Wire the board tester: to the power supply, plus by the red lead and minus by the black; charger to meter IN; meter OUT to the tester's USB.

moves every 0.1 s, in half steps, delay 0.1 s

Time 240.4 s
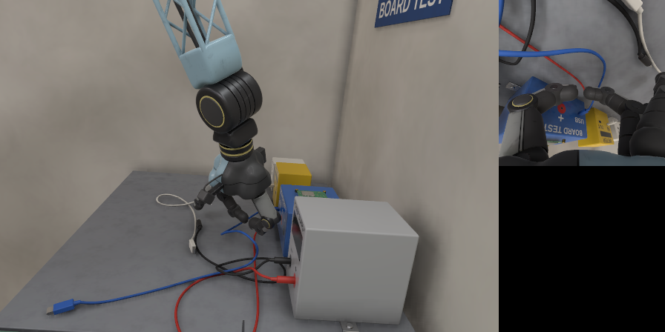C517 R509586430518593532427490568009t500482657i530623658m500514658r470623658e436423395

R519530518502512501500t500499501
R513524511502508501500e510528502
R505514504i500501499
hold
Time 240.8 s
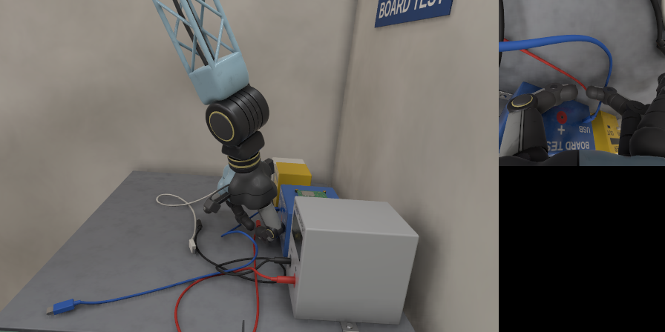C517 R511591433518593532432488572012t500481657i530624657m500517660r470625656e437428397

hold
hold
R502500501
R500504500
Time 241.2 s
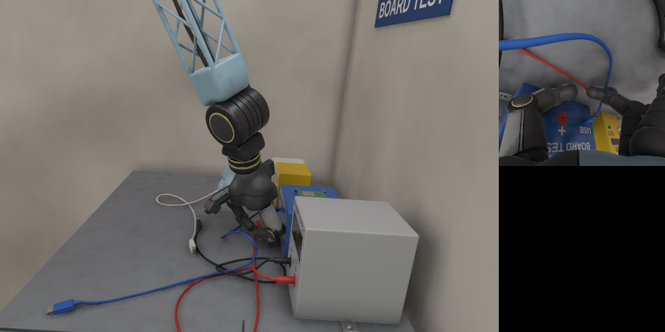C517 R512591432518593532432488572013t500481657i530625657m500517660r470625656e438429397

R499508502
R499510502
R499508502
hold
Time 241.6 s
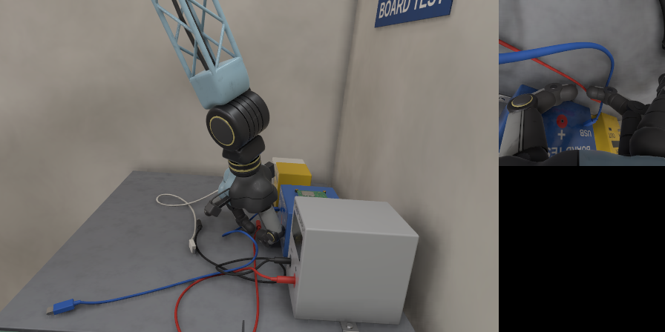C517 R512592433519593532432489572013t500481657i530624657m500517660r470625656e438430397

R498500499t500499501
hold
R500500500
R500500500t500499501
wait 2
Rt500503500m500497500
Rt500505500m500495500
hold
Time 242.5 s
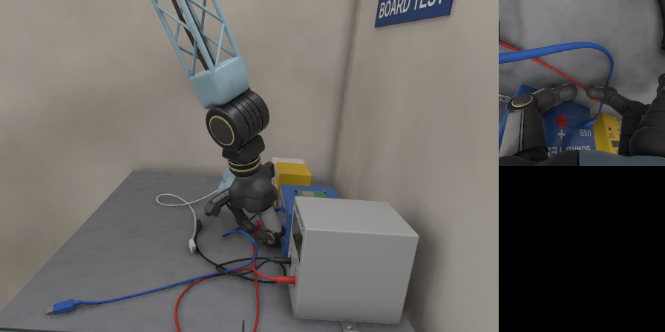C517 R512592433518593532431489572011t500482658i530624657m500516660r470625656e438430397

Rt500504500m500495500
Rt500503500m500495500
Rt500503500m500495500
Rt500504500m500495500
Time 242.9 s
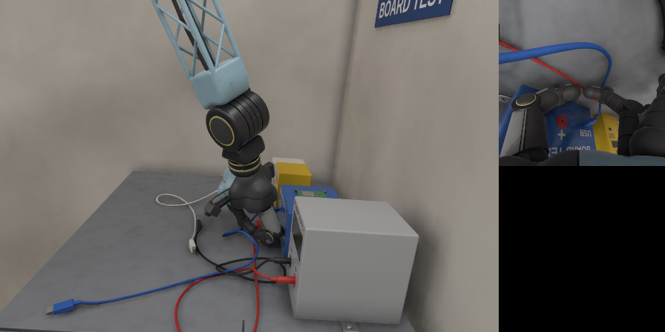C517 R512592433518593532431488572001t500486658i530624657m500510660r470625656e438430397

Rt500504500m500495500
Rt500504500m500495500
Rt500505500m500495500
Rt500502500m500498499
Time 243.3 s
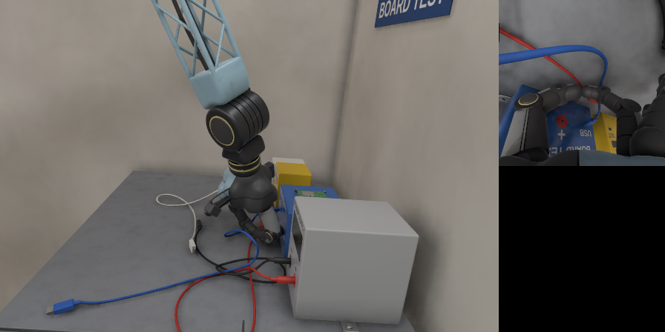C517 R512592433518593532431488572000t500489659i530624657m500508662r470625656e438430397

Rt500502498i500498502m500495497r500498502
Rt500503497i500496504m500493496r500493506
Ri500494505r500493506
Ri500492506r500492506
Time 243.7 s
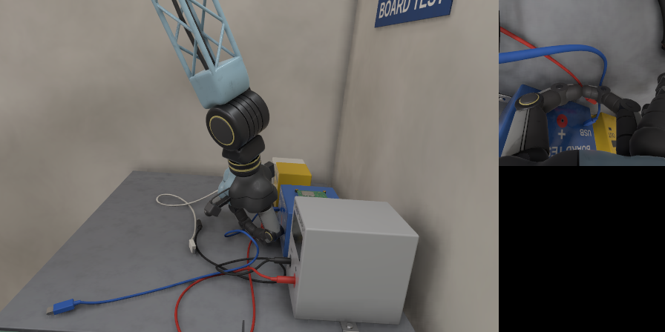C517 R512592433518593532431488572000t500489659i530622659m500508662r470621660e438430397

Ri500492506r500492506
R499498497i500493505r500492506
R494492493501500503500i500494505r500492505
R489488489504498506500i500493504r500494504
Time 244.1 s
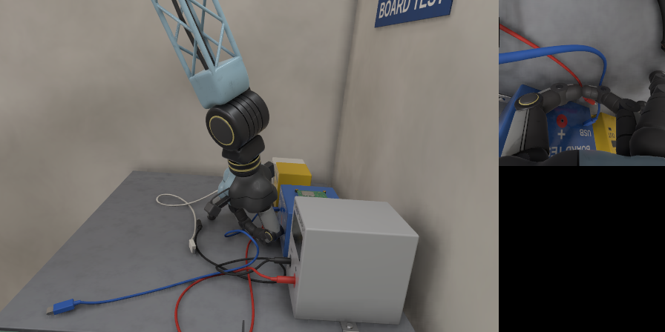C517 R511592432518593532431488572000t500489659i530613666m500507662r470612667e438429396

R487486484503496508500i500493504r500495503
R482488480503494508500i500495503
R478492478501494507500
R475498477502492505500
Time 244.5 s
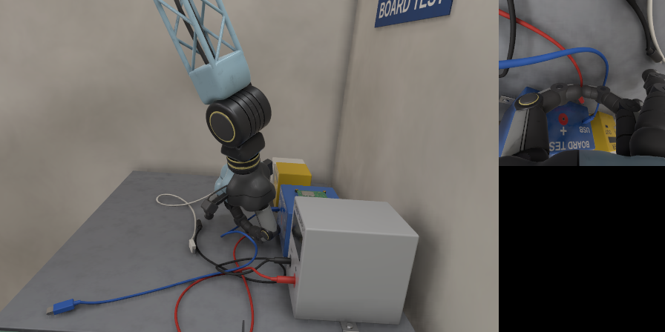C517 R507589429512593535430483569000t500489659i530606670m500507661r470606670e438426394

R472502478501492503500
R472504478499494502500
R475502481499496502500
R478500485499496502500
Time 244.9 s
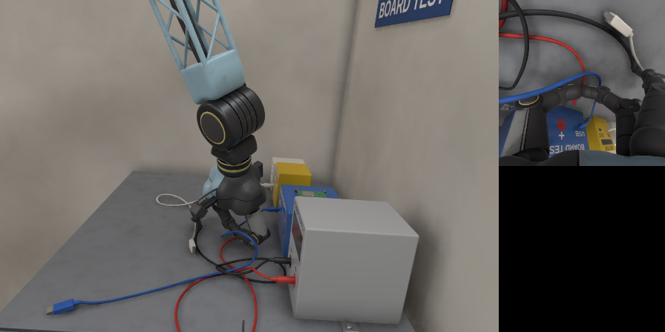C517 R502589425509593536427481566000t500489659i530606671m500507661r470606671e438424389

R482500486500496500500
R487500490
R494502493
hold
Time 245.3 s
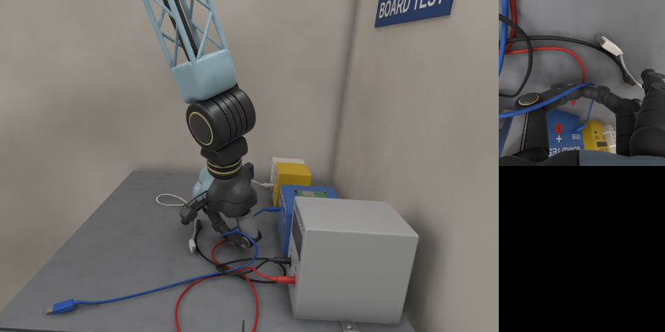C517 R498590422508593536426481564000t500489659i530606671m500507661r470606671e439423387

R500500500
Re503500493
hold
hold
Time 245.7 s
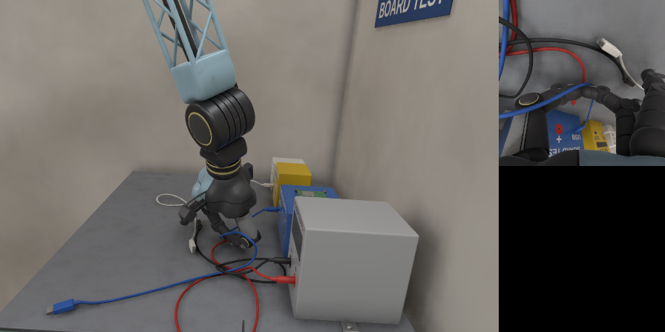C517 R498590422508593536426481564000t500489659i530606671m500507661r470606671e439423386

hold
R501504503498500495500t500503498i500501499m500495497r500501500
R501506503496500490500t500497499i500508495m500501498r500508495
Rt500491500i500516489m500510499r500515489
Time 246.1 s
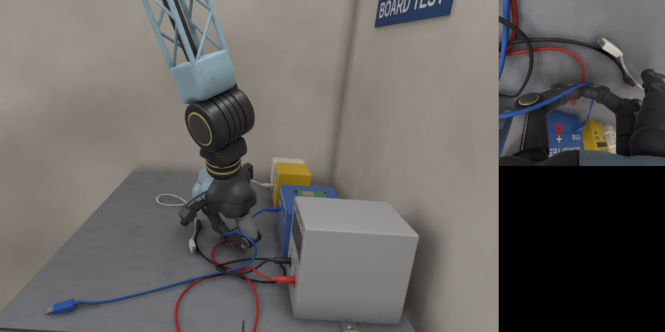C517 R498590422509593536425483564000t500489659i530606671m500507661r470606671e439423386

R500500500500500496500t500489500i500517487m500513499r500514490
R509498504500500496500t500491500r500512491
R517496507498502495500
R521494513498502495500
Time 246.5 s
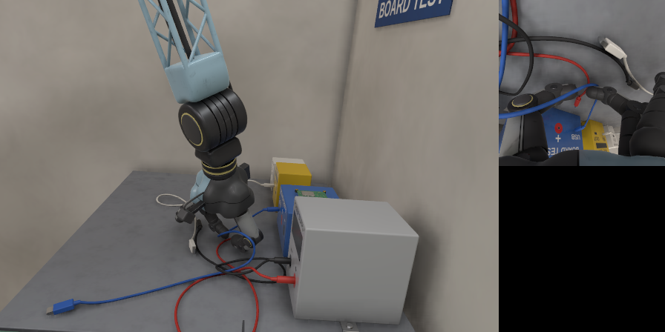C517 R500590423514593534425488565017t500479658i530623658m500519660r470624658e439422385

R520494510498500495500
R520496508496500494500r500502498
R520496510496500494500
R512496509
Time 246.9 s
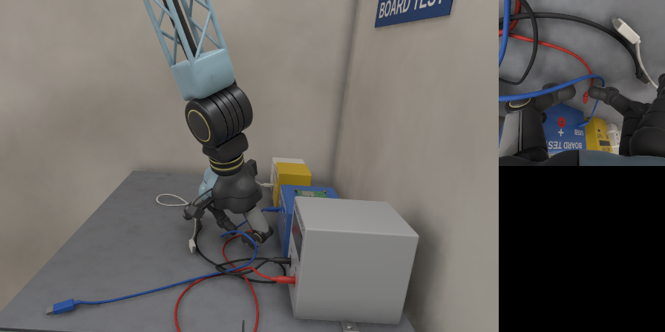C517 R504589425518593532425492565019t500478658i530624657m500520660r470623658e438423389

hold
hold
hold
hold
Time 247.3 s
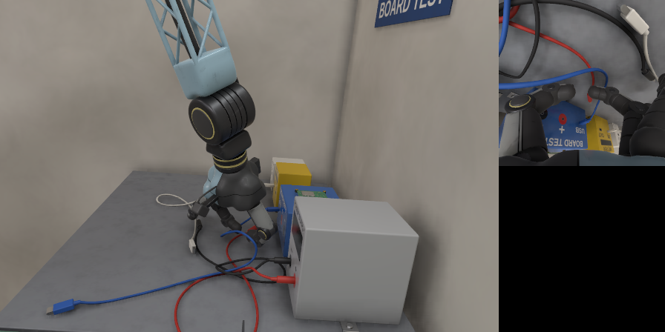C517 R505589425519593531424493565020t500477658i530624657m500520660r470623659e438423389

R503498510r500502498
R503494520t500503499i500499501m500496498r500501499
R503494531t500501500i500501500m500499500r500502498
R506492533t500503499i500499501m500496498r500501499
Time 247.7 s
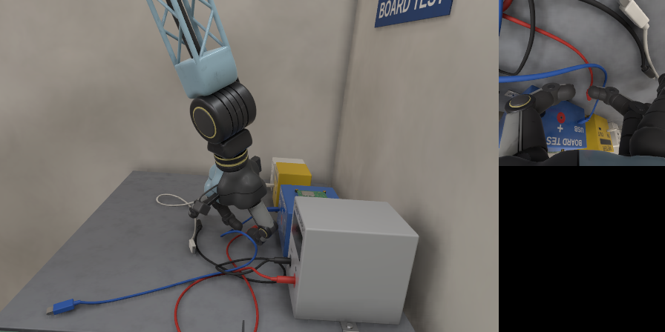C517 R506588428518593531424493565017t500478658i530624657m500519659r470622659e437423393

R506496533499500497500t500500501i500500501m500501501r500504497
R507502531
R507508526t500499500r500502498
R507512520r500501499
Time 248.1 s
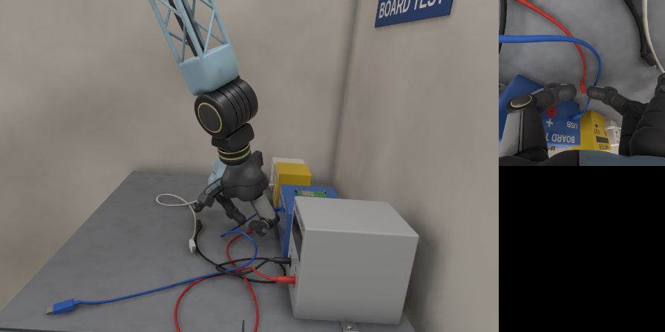C517 R507588435519593531424494565016t500479658i530625657m500519660r470624657e435425400

R504516512
R503518508
hold
R502504501
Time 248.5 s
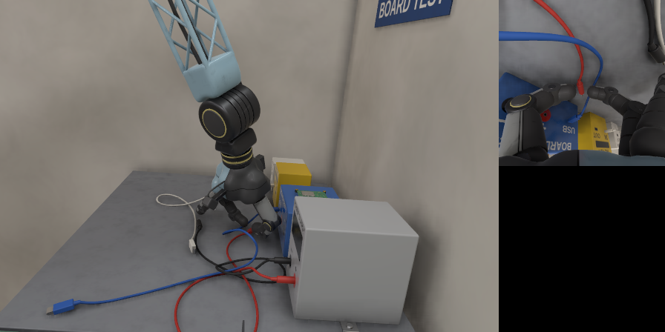C517 R509591438519593531424494565017t500479658i530624657m500519660r470625657e436428401

hold
hold
hold
hold
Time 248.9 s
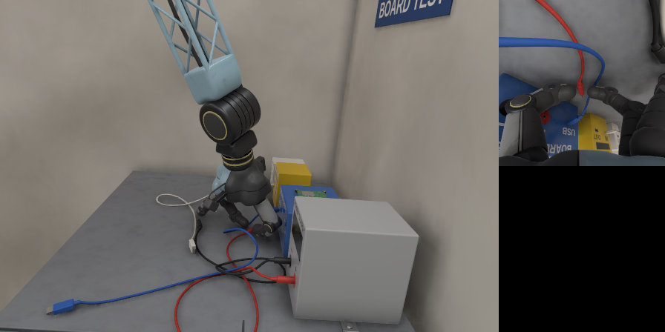C517 R509592438520593531424494565017t500478658i530624657m500519660r470625657e436429401

hold
R498502499
R498506499
hold
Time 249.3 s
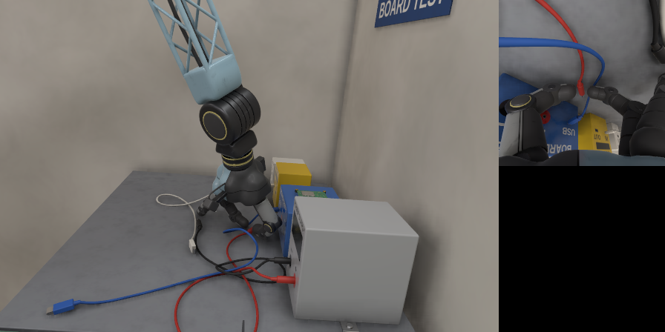C517 R509592438520593531424494565017t500478658i530624657m500519660r470625657e436429401

hold
hold
Rt500502500m500499500
Rt500505500m500496500
hold
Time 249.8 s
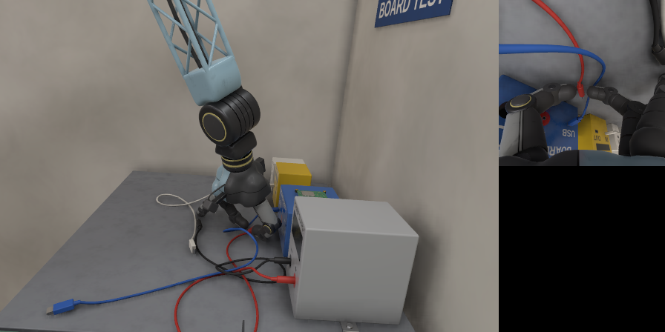C517 R509592438520593531424494565014t500480658i530624657m500517659r470625657e436429401

Rt500504500m500496501
Rt500504500m500496501
Rm500496500
Rt500504500m500495500
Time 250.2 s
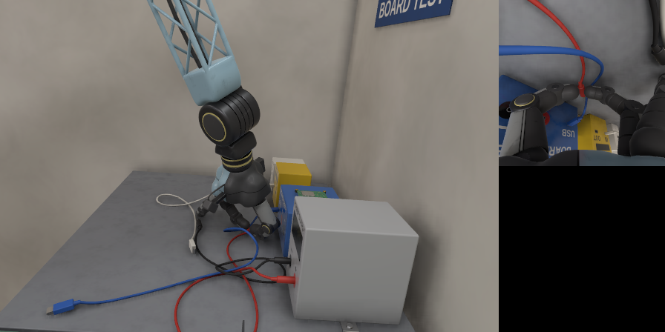C517 R508592438519593531424494565005t500484658i530624657m500513660r470625657e436429401

Rt500500499m500498499
Rt500502499i500496504m500495498r500496504
Rt500502498i500493506m500494497r500493506
Ri500493506r500493506
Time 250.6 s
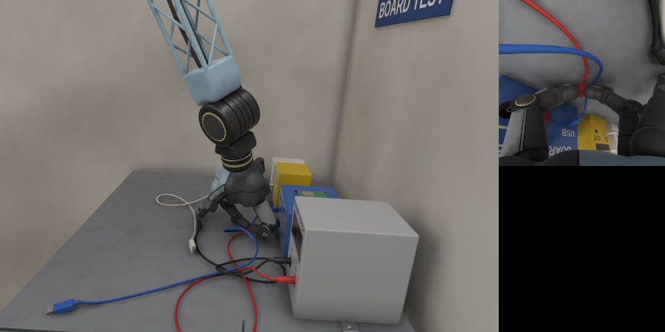C517 R508592438519593531424494565004t500485658i530622660m500512660r470622660e436429401

Ri500492506r500492506
Ri500492506r500492506
Rr500492506
Ri500492506r500492505
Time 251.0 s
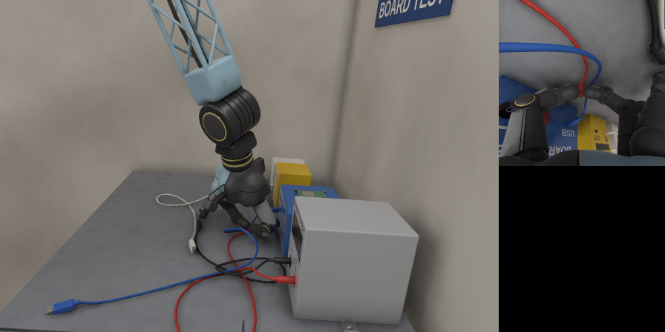C517 R508592438519593531424493565004t500485658i530619662m500512660r470612667e436429401

hold
Rr500496503
R503502499i500492506r500495503
Rt500504498m500494497r500497502
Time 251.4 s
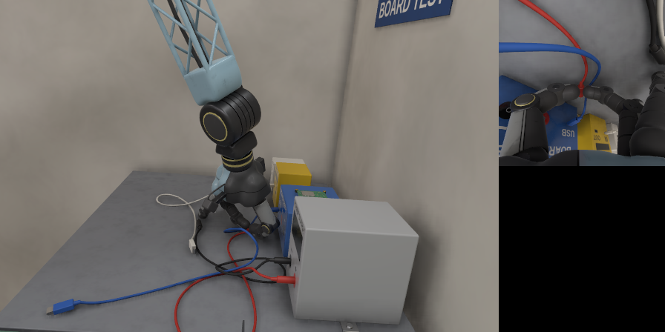C517 R508592438518593531424493565004t500485658i530618663m500512660r470606671e436429401

R503496499500500500500t500508496m500488494r500501499
R501490496504500501500m500487493r500501499
R498486488505506504500t500509495i500493505
R494484483505512504500i500494504m500485492r500498501
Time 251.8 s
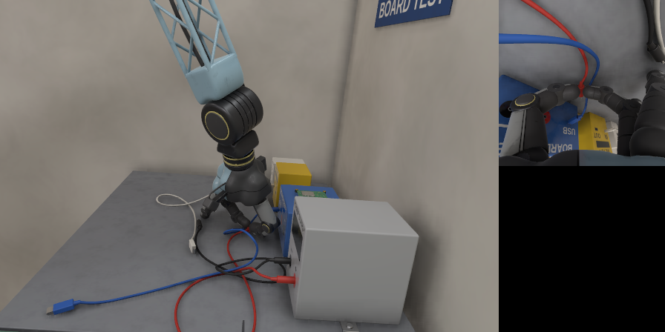C517 R508590436517593533426490566003t500485658i530611668m500511660r470605672e436428399

R490484483506514507500t500507496i500494504m500488494r500495502e505480472
R490486483506512507500t500506497i500494503m500491495r500494503
R494492487i500495503r500494503
Ri500496502r500495503
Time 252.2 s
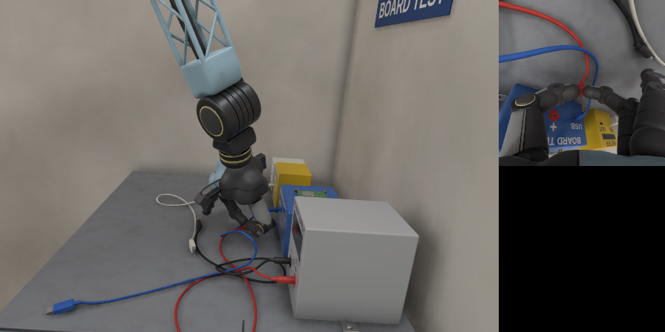C517 R506588433517592535432485572003t500485658i530604672m500511660r470599674e437424394

R499500502500500500500i500495502r500496502
R500500500
R501498498502502501500i500496502
R501496498505506504500i500495502r500499500
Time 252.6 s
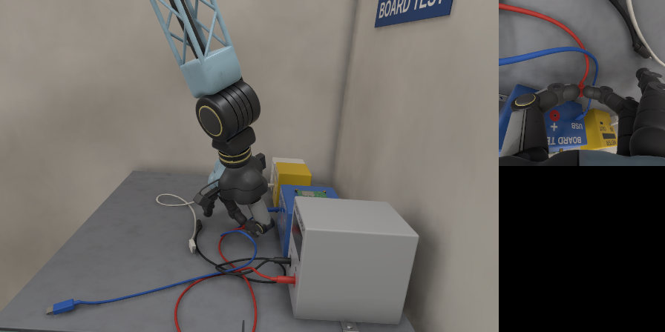C517 R506588433517592535432485572003t500485658i530599674m500511660r470595676e437424394

R501492498509510506500
R501490498512516507500
R500488496514518508500
R500488494515520510500t500507496m500490494
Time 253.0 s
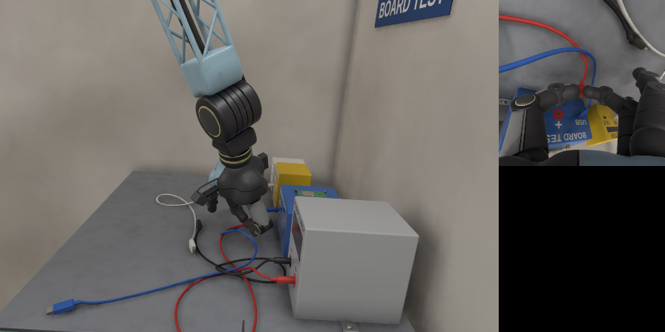C517 R506586433516590541442475577003t500485658i530594676m500511660r470594676e438423388

R501488496517522511500t500506497m500491495
R503488497520524510500t500507496m500490494
R505490498522524511500t500508495m500488493
R509492495523524511500t500509495m500486492
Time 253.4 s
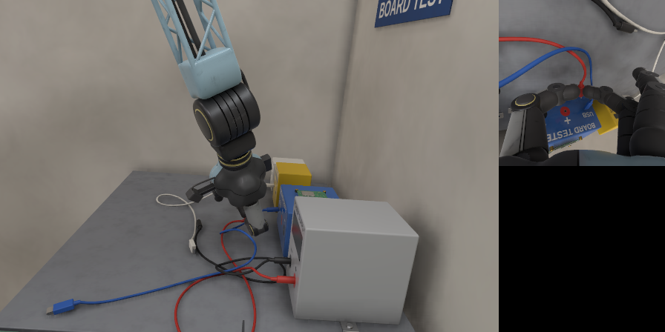C517 R507583433518584550458460582003t500485658i530594676m500511660r470594676e441423379

R510496497522526511500t500510494m500485491e520516435
R513496499522526509500t500511493m500483489e518518434
R514496497522524509500t500512492m500481488
R513500499520522508500
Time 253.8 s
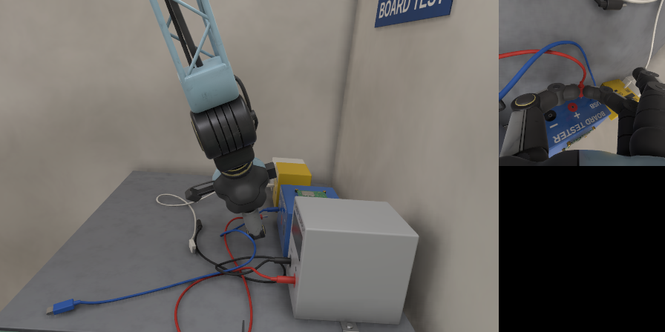C517 R510582432523577560478444580003t500485658i530594676m500511660r470594676e444427366

R514502501519522506500
R516502498519520506500
R513502499517518505500t500511493m500483489
R511502500514516503500m500484490r500499500
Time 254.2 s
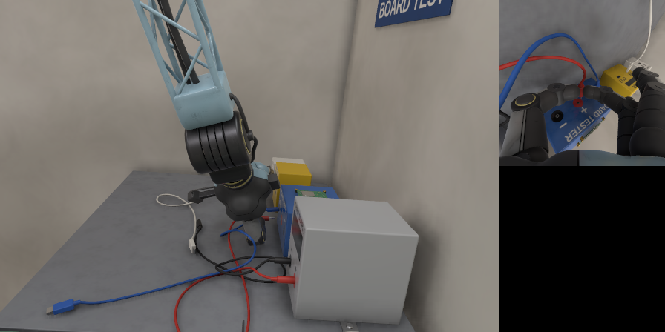C517 R513582432529569566492433574003t500485658i530594676m500511660r470594676e446432358

R508502501510512502500m500483489
R504500500506506502500m500484490
Rt500507496i500499501m500490494r500499501
Rt500506496m500491495r500500501
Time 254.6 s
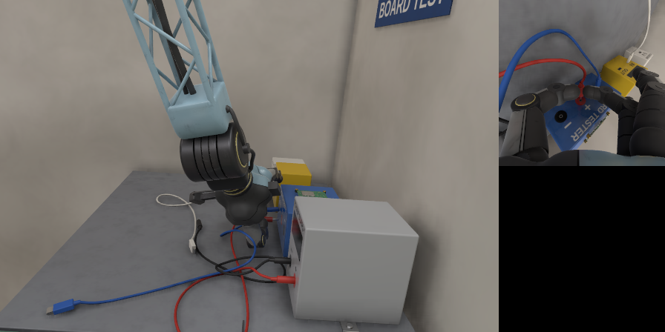C517 R514582432532567567497430571003t500485658i530594676m500511660r470593676e447433356

Rr500501500
Ri500500499
R502500501i500501499
R504500501502500501500
R504500501
R504500500
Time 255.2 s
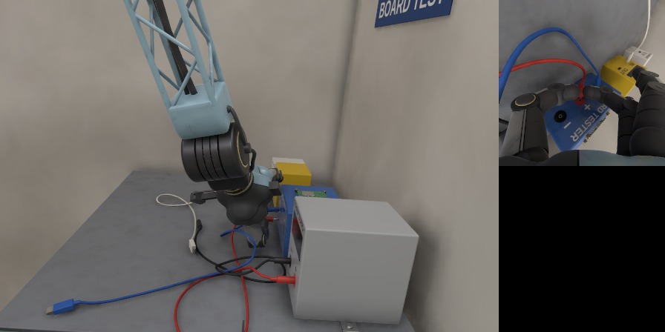C517 R515582433532566568498429570003t500485658i530594676m500511661r470594676e447434356

R504498500
R504500501
R504500501
hold
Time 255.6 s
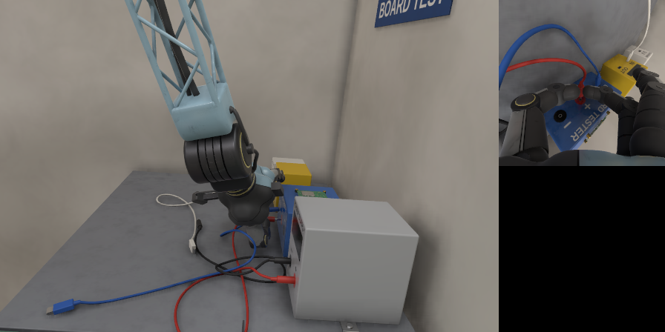C517 R516582433532566568498429570003t500485658i530594676m500511661r470594676e447434356

R504498500
hold
R504500500
hold
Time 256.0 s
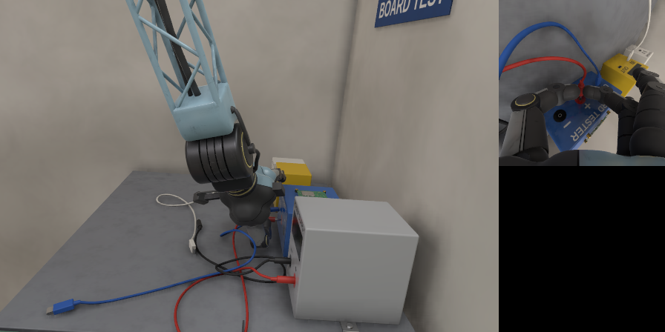C517 R516582433532566568498429570003t500485658i530594676m500511660r470594676e447434356

hold
hold
R500498500t500508495i500502500m500487493r500501499
R498498499t500511493i500501500m500484490
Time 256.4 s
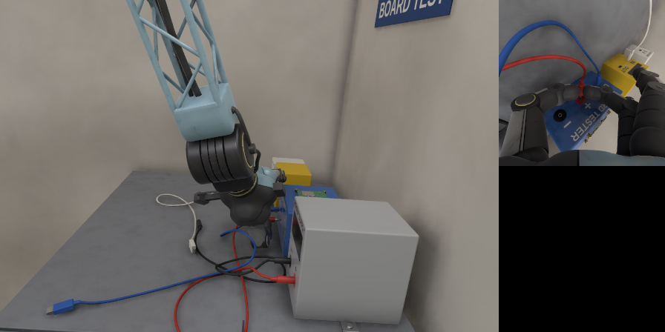C517 R516582433532566568498429570003t500485658i530595676m500511661r470594676e447434356

Rt500510494i500499500m500485491r500501500
R498498499t500507496i500497501m500489494r500499501
Ri500499500
hold
hold
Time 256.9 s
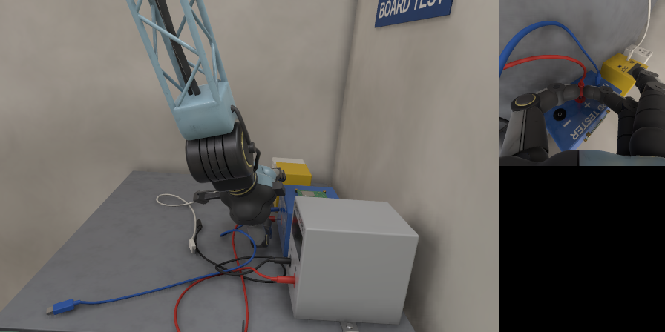C517 R516582432532566568498429570003t500485658i530594676m500511661r470594677e447434356

R501502498499502502500t500510494i500502499m500485491r500501499
R501502498499502504500t500511493i500501500m500483490
R500500500t500512493
hold
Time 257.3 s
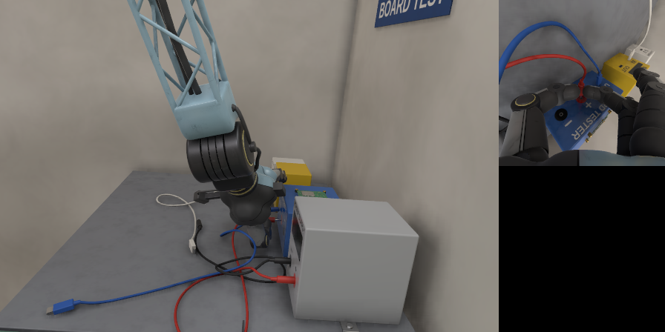C517 R516582432531567567499429571003t500485659i530595676m500511661r470595676e447434356

R502500501m500482489
hold
R502500501
R504500500
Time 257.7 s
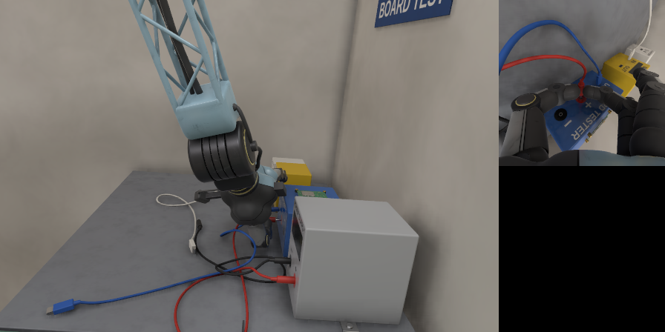C517 R517582432531567567499429571003t500485659i530595676m500511661r470595676e447434356

hold
Rt500514491m500479486
R500500500i500499500r500498501
Rr500499501
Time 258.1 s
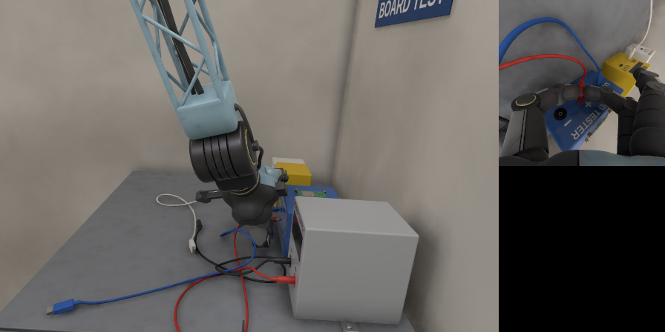C517 R517582432531567567499429571003t500485659i530595676m500511661r470595676e447434356

Ri500498501m500480487r500498501
R500498500501498503500t500511493m500483490
R501498498500498504500i500500501
R503498499499498504500i500501500r500501500
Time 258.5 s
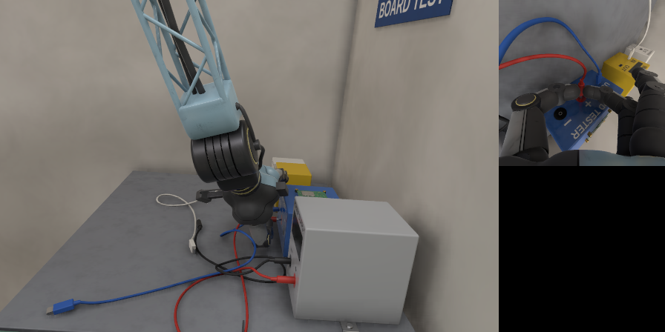C517 R517582432529567568500429571003t500485659i530593677m500511661r470593677e447434357

R504500500499498502500
R506500500
R506500500t500513491i500501499m500480487
R506500500t500515490m500478485
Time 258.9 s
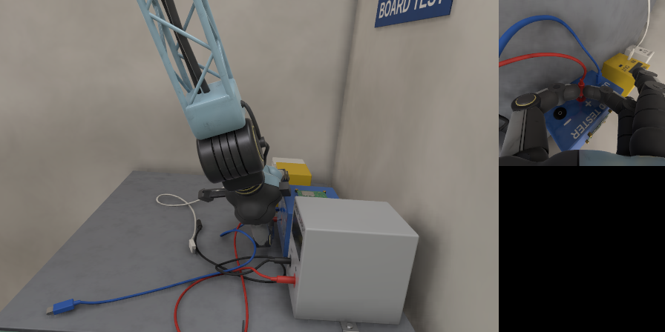C517 R518582432528568568500429571003t500485659i530594677m500511661r470594677e447434358

R506500500t500517488m500475482
R506500500t500519487m500472480
Rt500520485m500470477
Rt500521485m500468476
